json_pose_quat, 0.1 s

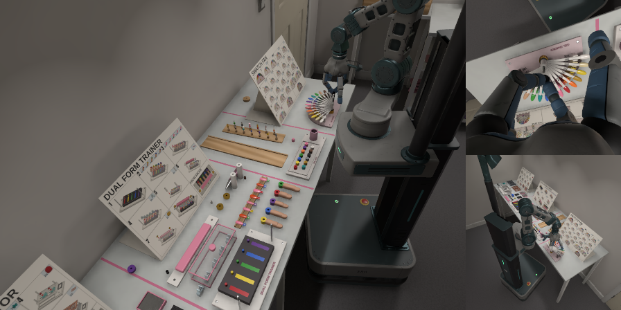R 152 -290 921, 0 0 -100, 99 12 0, 1, tips 0 -8 157, 98 0 156, 0 11 158, -97 0 156. Base. Camera 405 1003 1721, 15 -72 -68, -99 -11 -10
{"arm": {"position": [0.152, -0.290, 0.921], "rotation": [0.001, 0.662, 0.750, 0.000], "gripper": 0.001, "thumb": [0.000, -0.008, 0.157], "index": [0.098, 0.000, 0.156], "middle": [0.000, 0.011, 0.158], "ring": [-0.097, 0.000, 0.156]}, "base": [0.000, 0.000, 0.000]}

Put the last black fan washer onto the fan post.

{"arm": {"position": [0.152, -0.290, 0.918], "gripper": 0.000, "thumb": [0.000, 0.007, 0.148], "index": [0.097, 0.000, 0.156], "middle": [0.000, -0.012, 0.143], "ring": [-0.098, 0.000, 0.156]}}
